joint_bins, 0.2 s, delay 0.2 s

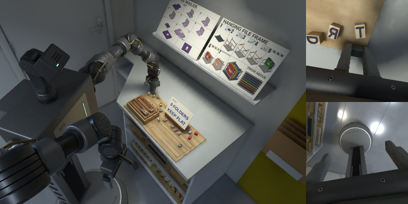R joints 143 16 -115 129 -50 35 -156, 370 -110 434, 0 0 -100, 0 -100 0, 110. L joints 39 88 -91 73 -38 12 -39, 226 743 29, 0 0 -100, -87 49 0, 23. Torso joints 815. Camera 597 -426 1223, -20 65 -73, 94 33 3

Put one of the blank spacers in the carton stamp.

128 128 128 128 128 128 128 255 129 130 129 131 126 127 124 37 128
